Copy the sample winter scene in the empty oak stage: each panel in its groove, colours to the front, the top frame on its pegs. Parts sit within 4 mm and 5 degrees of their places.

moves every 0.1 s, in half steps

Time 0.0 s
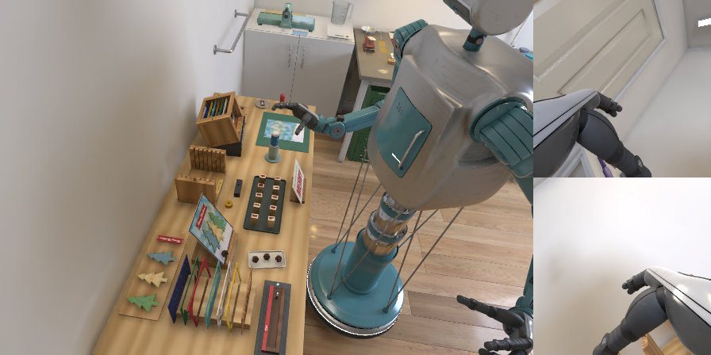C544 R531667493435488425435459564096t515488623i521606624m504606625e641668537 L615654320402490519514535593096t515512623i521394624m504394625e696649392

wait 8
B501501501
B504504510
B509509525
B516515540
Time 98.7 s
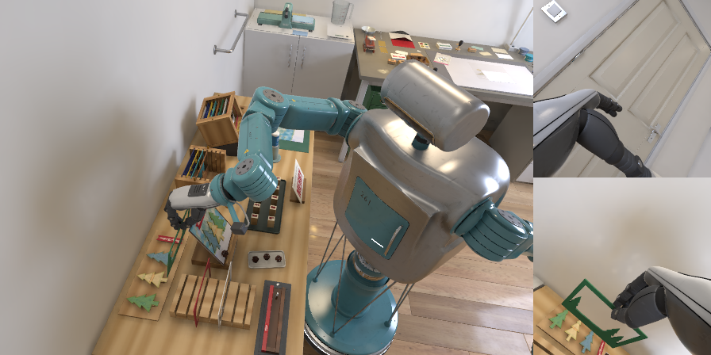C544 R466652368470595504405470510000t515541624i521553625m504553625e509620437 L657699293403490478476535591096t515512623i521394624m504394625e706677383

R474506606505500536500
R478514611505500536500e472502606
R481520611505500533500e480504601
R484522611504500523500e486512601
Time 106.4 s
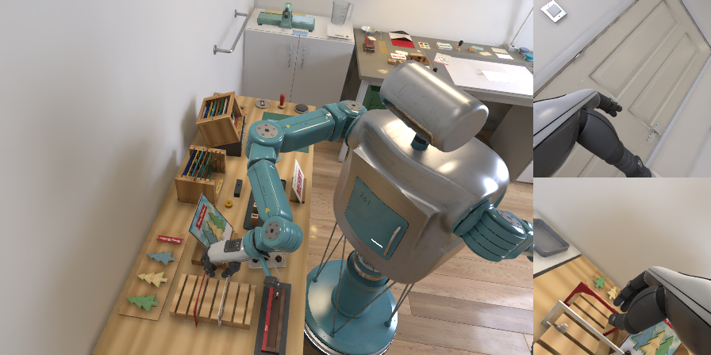C544 R489691357486599502402486512014t515532625i521561626m504562625e510640427 L657699293403490478476535591096t515512623i521394624m504394625e706677383

R524554484497500484500
R509532495
hold
R500500500499500499500
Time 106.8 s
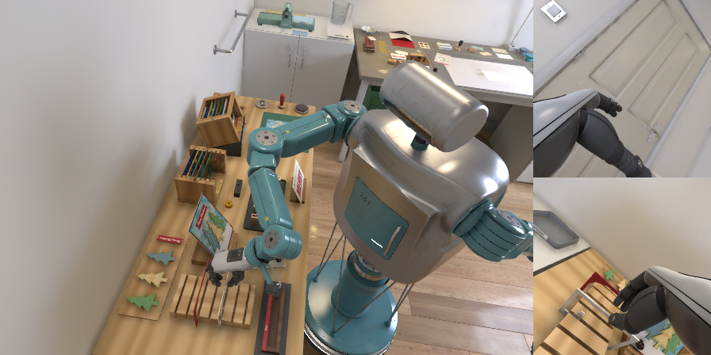C544 R491696356490600501401490512014t515532625i521561626m504562625e511645425 L657699293403490478476535591096t515512623i521394624m504394625e706677383

R499500501
hold
R500504500
R501508499
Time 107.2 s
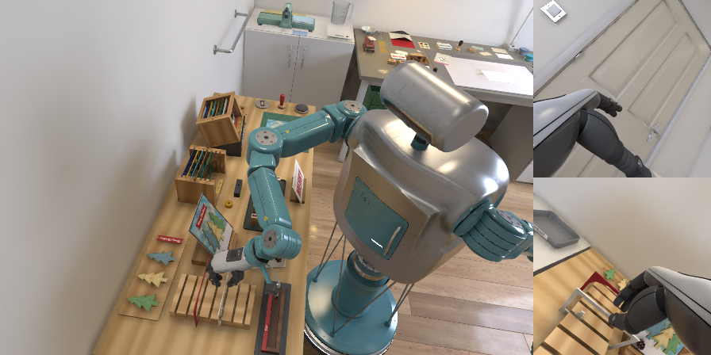C544 R491697356491600501401491512014t515532625i521561626m504562625e511645425 L657699293403490478476535591096t515512623i521394624m504394625e706677383

R501516501501500501500
R501522501
R500522500
R500520500e501504499
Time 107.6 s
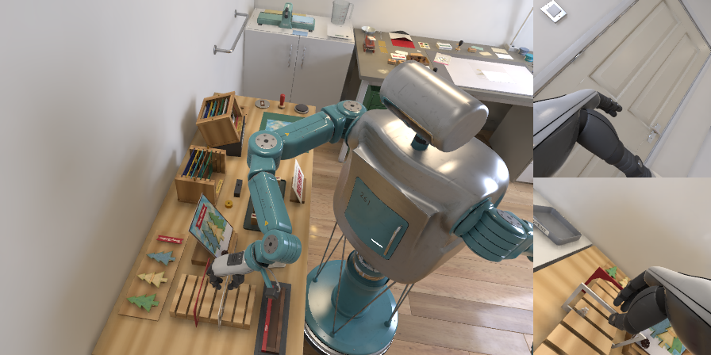C544 R491701356490600501401490512014t515532625i521561626m504562625e511647425 L657699293403490478476535591096t515512623i521394624m504394625e706677383

R499514501
hold
hold
hold
Rt500506500i500494500m500495500
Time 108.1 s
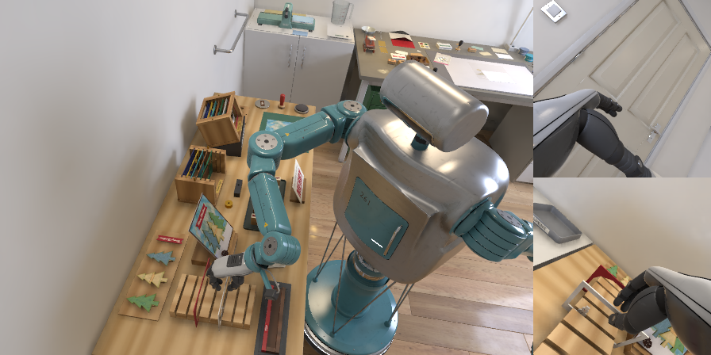C544 R491702356490600501401490512014t515532625i521561626m504562625e511647425 L657699293403490478476535591096t515512623i521394624m504394625e706677383

hold
Rt500506500i500494500m500495500
Rt500505500i500494500m500495500
Rt500505500i500495500m500495500
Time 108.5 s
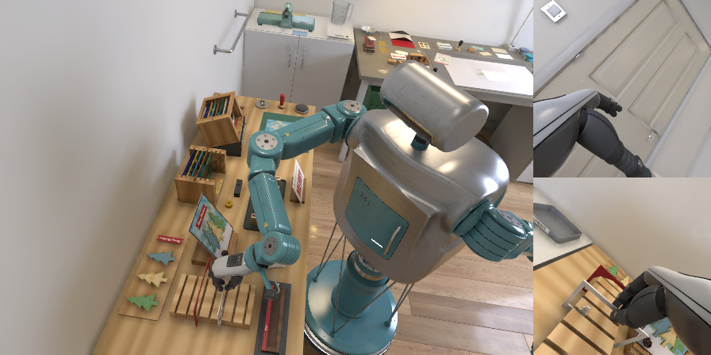C544 R491702356490600501401490512000t515539625i521554626m504555625e511647425 L657699293403490478476535591096t515512623i521394624m504394625e706677383

Rm500495500
Rt500505498i499495498m500500499
Rt501512495i499491496m501498498
Rt502519492i499488494m501496497
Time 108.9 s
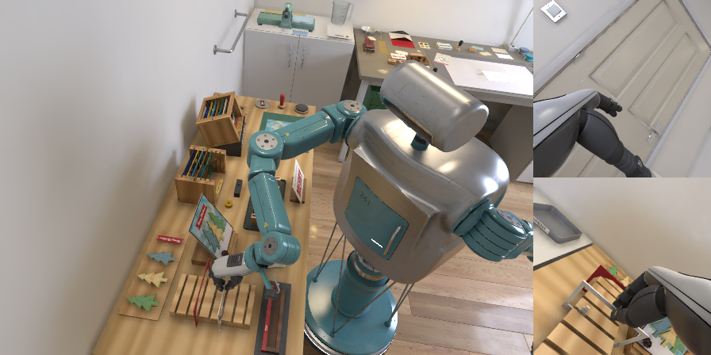C544 R491702356490600501401490512000t515540624i521552626m504554625e511647425 L657699293403490478476535591096t515512623i521394624m504394625e706677383

Rt502520492i499487494
R500490500t502518493m500495498
R501474499
R500452500
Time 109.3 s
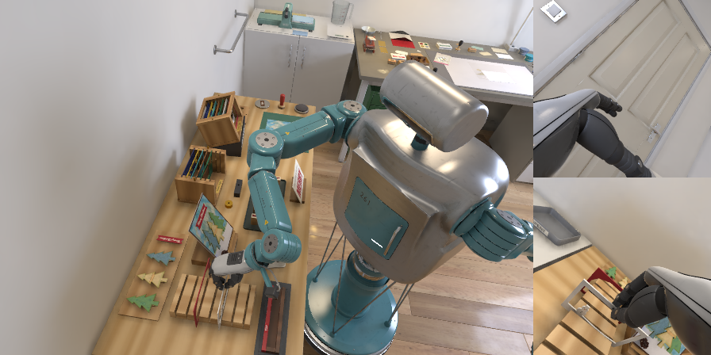C544 R491699356490600501401490512000t515541624i523552626m504554625e511646425 L657699293403490478476535591096t515512623i521394624m504394625e706677383

R500436500
R500420500
R501408499e504446499
R500410500
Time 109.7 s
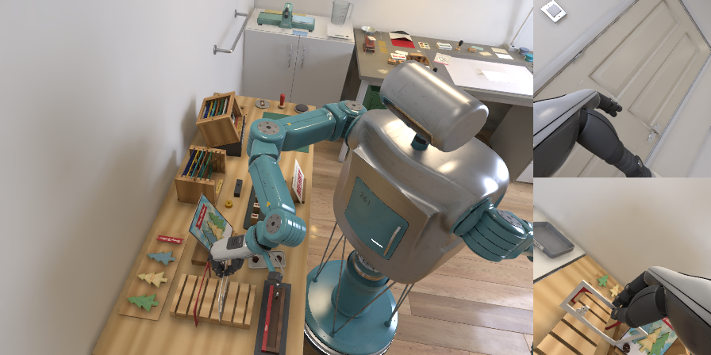C544 R491681356490600501401490512000t515541624i523552626m504554625e511638425 L657699293403490478476535591096t515512623i521394624m504394625e706677383

R500428500
R500456500
R500482500
R500496500
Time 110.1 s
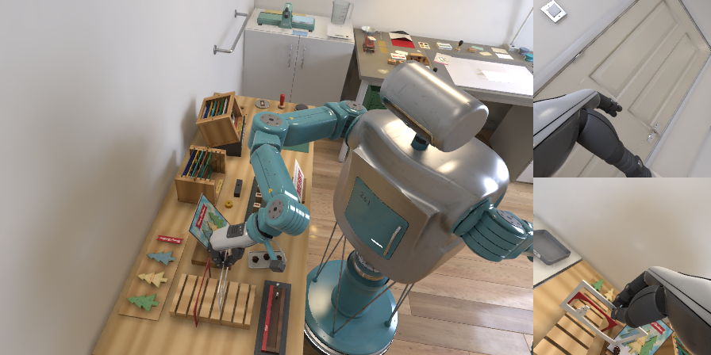C544 R491673356490600501401490512000t515541624i523552626m504554625e512632425 L657699293403490478476535591096t515512623i521394624m504394625e706677383

hold
hold
R493474507501500507500e504466504
R483446518502500517500e503446516
R471426537503500527500e497444530
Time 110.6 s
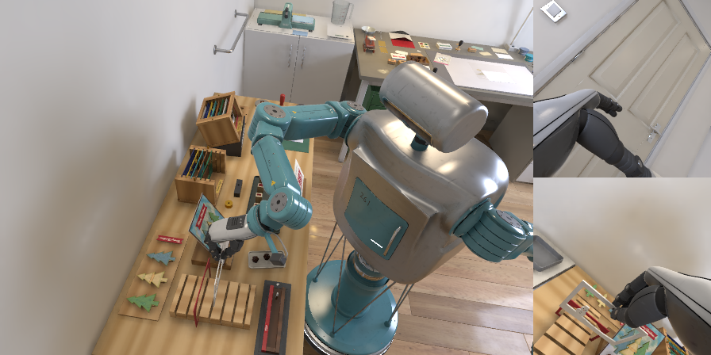C544 R489666359482598502402482512000t515541624i523552626m504554625e513626427 L657699293403490478476535591096t515512623i521394624m504394625e706677383

R459424553505502533500e496440544
R448432565505502536500e493440555
R445446574507500537500e495438563
R444474585507500537500e498442569
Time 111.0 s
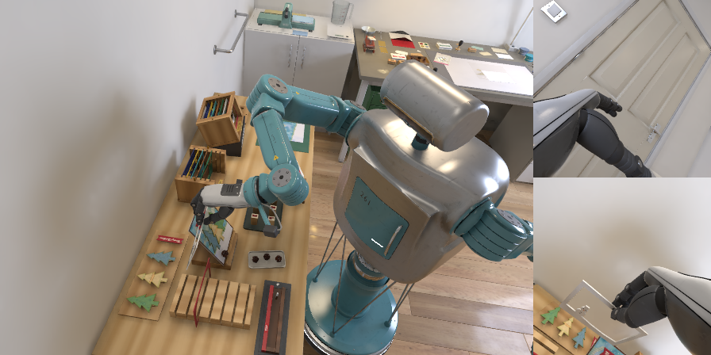C544 R477653373457590506411456511000t515541624i523552626m504554625e511614438 L657699293403490478476535591096t515512623i521394624m504394625e706677383

R444496593505502536500e492462572
R447512599504502526500e482488578
R452516602503502516500e478502587
R458518605e481508595
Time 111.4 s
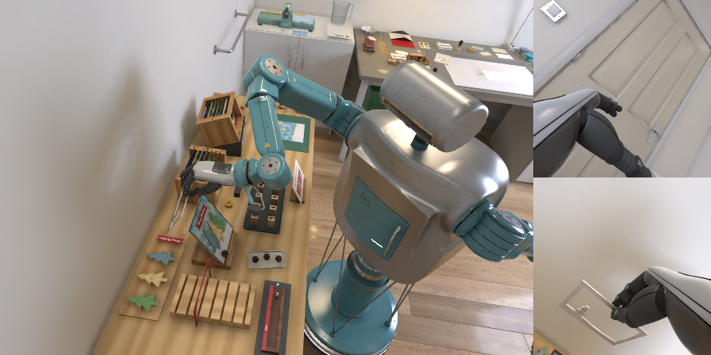C544 R466655395442581509419442510000t515541624i523552625m504554625e508609455 L657699293403490478476535591096t515512623i521394624m504394625e706677383

R463516608501502501500t503518493m500494497
R470516610501502499500
R478518611500502497500
R485518613500504494500
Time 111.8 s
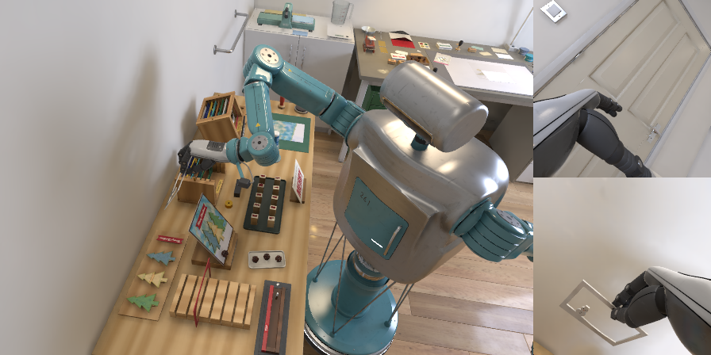C544 R460659418443582509419443511000t516541624i523552626m504554625e506613478 L657699293403490478476535591096t515512623i521394624m504394625e706677383

R492518614499504487500
R498516615498502477500
R502514613496502469500
R510514612495502464500
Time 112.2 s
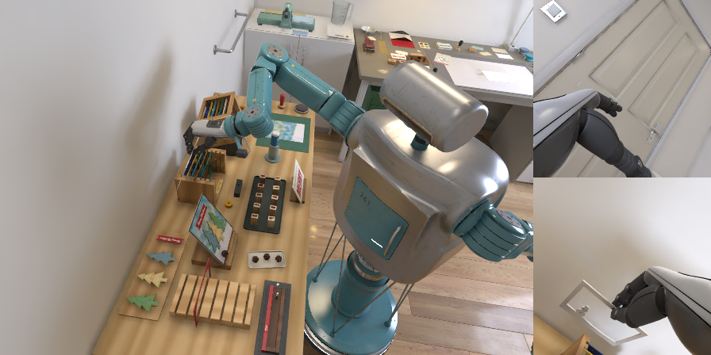C544 R461662442459591508410458514000t516541624i523552626m504554625e512622505 L657699293403490478476535591096t515512623i521394624m504394625e706677383

R517516611496504463500
R523520609496502463500
R524526602495502464500
R519536575496502471500
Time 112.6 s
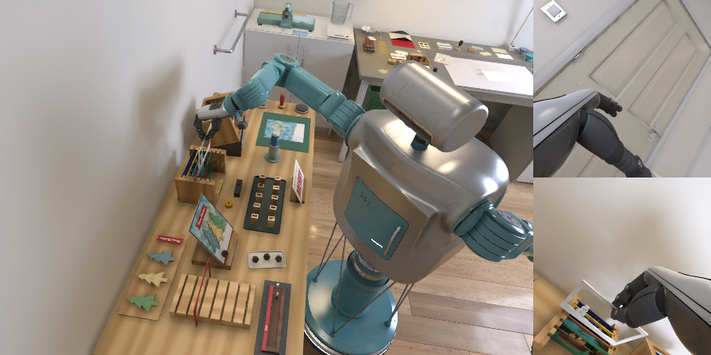C544 R466667464484599505403483516000t516541624i523552626m504554625e524638523 L657699293403490478476535591096t515512623i521394624m504394625e706677383

R510542544498502480500
R503528519
hold
hold
R501500499
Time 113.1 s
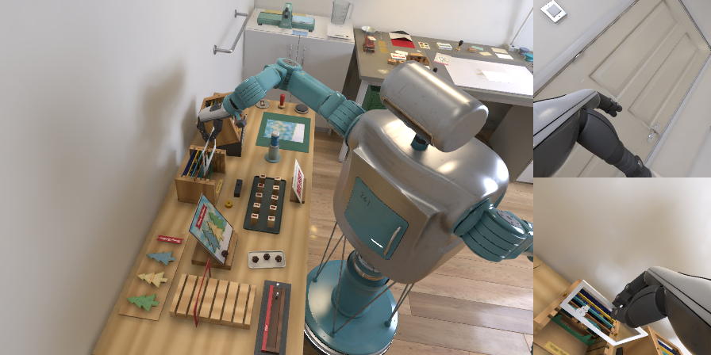C544 R468672468490599505402489517000t516541624i523552626m504554625e528643527 L657699293403490478476535591096t515512623i521394624m504394625e706677383

hold
R500500500
R499502501
R499508501499500499500
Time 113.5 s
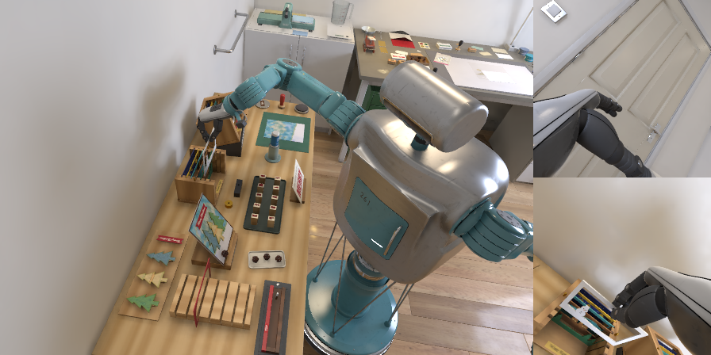C544 R468673468490599505402489517000t516541624i523552626m504554625e528643527 L657699293403490478476535591096t515512623i521394624m504394625e706677383

R500512500
R500516500
R500518500
R500518500
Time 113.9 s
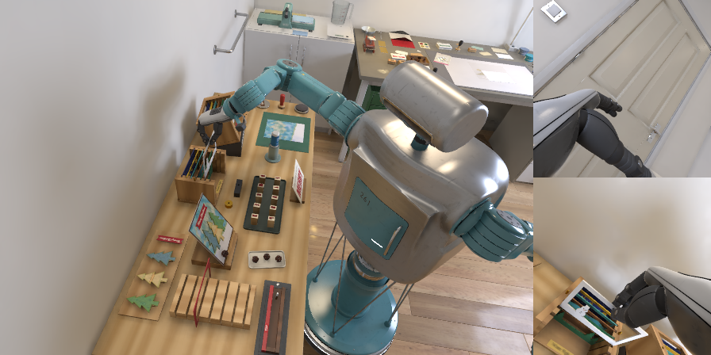C544 R468676468491599504402490517000t516541624i523552626m504554625e528644527 L657699293403490478476535591096t515512623i521394624m504394625e706677383

R500516500
R500516500
R500512500
hold
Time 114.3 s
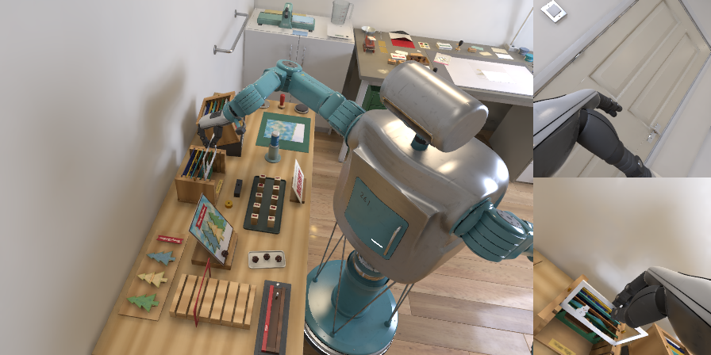C544 R468679468490599504402490517000t516541624i523552625m504554625e529645527 L657699293403490478476535591096t515512623i521394624m504394625e706677383

R500502500
hold
hold
R501520499
R501542499
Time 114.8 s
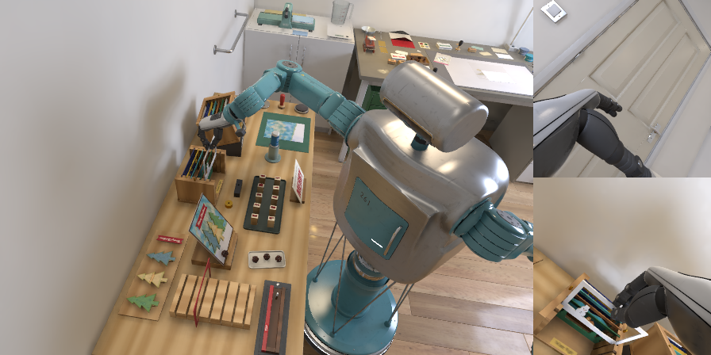C544 R468682468491599504402490517000t516541624i523552626m504554625e529645527 L657699293403490478476535591096t515512623i521394624m504394625e706677383

R500560500
R501568501
R501566501
R500556500
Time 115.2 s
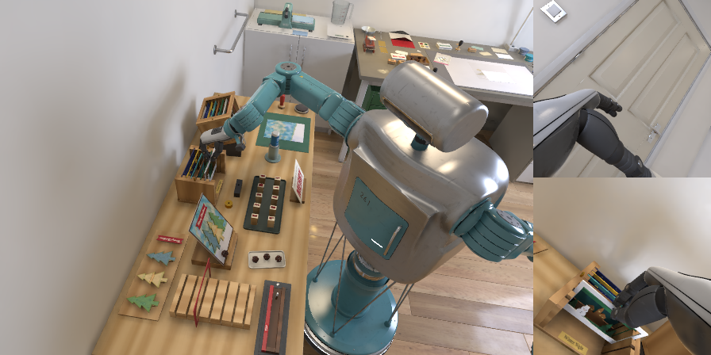C544 R468695468491599504402490517000t516541624i523552625m504554625e529647528 L657699293403490478476535591096t515512623i521394624m504394625e706677383

R500542500501500501500t504518492m501493496
R500532500
R500516500
hold
